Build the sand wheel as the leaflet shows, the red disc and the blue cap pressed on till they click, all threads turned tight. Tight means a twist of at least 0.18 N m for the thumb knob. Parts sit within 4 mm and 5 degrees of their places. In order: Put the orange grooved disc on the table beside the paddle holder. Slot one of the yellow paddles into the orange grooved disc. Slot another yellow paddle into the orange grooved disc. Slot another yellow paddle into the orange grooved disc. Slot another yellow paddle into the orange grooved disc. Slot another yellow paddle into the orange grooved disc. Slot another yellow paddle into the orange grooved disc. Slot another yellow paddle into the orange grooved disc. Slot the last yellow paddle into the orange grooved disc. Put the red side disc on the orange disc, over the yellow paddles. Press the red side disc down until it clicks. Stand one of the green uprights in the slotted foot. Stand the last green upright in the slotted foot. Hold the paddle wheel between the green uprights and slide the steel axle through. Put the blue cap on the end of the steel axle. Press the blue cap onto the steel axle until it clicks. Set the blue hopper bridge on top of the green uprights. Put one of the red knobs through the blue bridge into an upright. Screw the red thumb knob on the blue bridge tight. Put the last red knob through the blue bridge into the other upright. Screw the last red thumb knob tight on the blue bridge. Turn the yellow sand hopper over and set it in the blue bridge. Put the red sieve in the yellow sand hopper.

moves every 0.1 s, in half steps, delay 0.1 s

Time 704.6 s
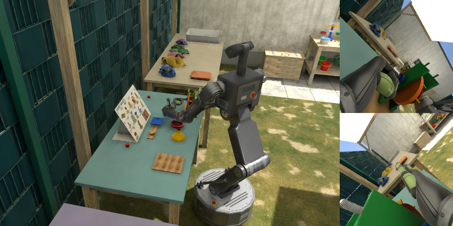C531 R559781817426501568568500574029t556604574i526643597m504653602r483645597l460623585e648767774 L542786792596496528528506404000t521456580i517449625m506456575r490460567l478462560e540769695

R493494504501512502500 L515500500i499499500
R495494503501510502500 L510500499
R495496503501508504500 L508498500
R496496501 L504498501
R498496501501506502500 L502498499i499498500
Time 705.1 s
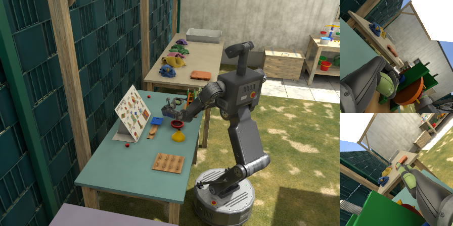C531 R558781818426500568568500574029t556604574i526643597m504653602r483645597l460623585e648767774 L541786792596497526527506404000t521456580i517451625m506456575r490460567l478462560e540768696

L500496500i499497500
L500496500
R502498499501504502500
Li499496501
R504498499 Li499495501
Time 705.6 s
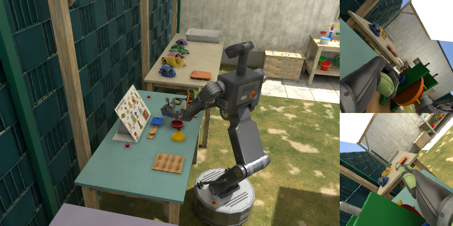C531 R558781818427500568568501573029t556604574i526643597m504653602r483645597l460623585e647767773 L541786793597497526526506404000t521456580i517451625m506456575r490460567l478462560e539767697

R506496498 L502496499
Li499494501
R506498498 Li499495501
R506498500500502500500 Li499500500
R509498502500504500500 Li500502500
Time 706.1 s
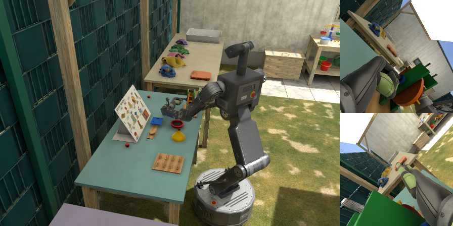C531 R559781817428500569569501572029t556604574i526643597m504653602r483645597l460623585e647768773 L541786793597497526526506404000t521456580i517450625m506456575r490460567l478462560e539767698

R509498502500504500500e497496503
R509500502500504500500e497496503
R509498504500504500500
R509498502
R506498500500502500500
